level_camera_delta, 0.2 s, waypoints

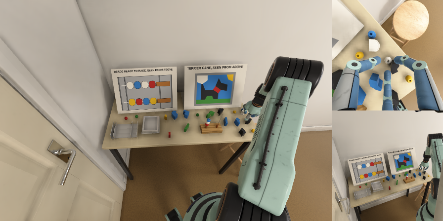R 535 706 572, 17 97 20, 36 12 -92, 35, tips 0 -26 146, 22 13 147, -22 13 147. Base. Camera 1519, 0 75 66, 100 0 0

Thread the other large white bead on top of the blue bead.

R500528501501499500499t500500500i500501500m500500499 B499500500
